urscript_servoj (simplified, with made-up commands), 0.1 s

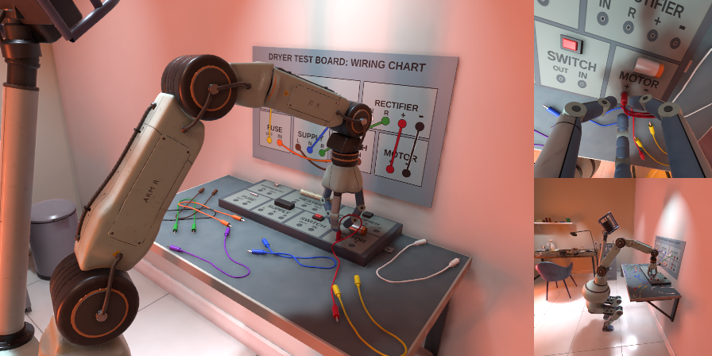R joints 17 15 83 4 70 86, 513 -140 75, -1 0 -100, -24 -97 0, 22, tips 0 -19 146, 17 9 146, -16 9 146. Torso joints 19. Base. Camera -222 -545 505, 71 61 -36, 66 -76 1
servoj([0.2966, 0.2532, 1.4445, 0.0727, 1.2166, 1.4952])
rq_move(216)
set_thumb([0.000, -0.019, 0.146])
set_index([0.017, 0.009, 0.146])
set_middle([-0.016, 0.009, 0.146])
set_torso([0.019])
set_base([0.000, 0.000, 0.0000])

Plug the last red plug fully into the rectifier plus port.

servoj([0.3022, 0.2375, 1.4082, 0.0727, 1.2688, 1.4758])
rq_move(215)
set_index([0.017, 0.010, 0.146])
set_middle([-0.016, 0.009, 0.147])
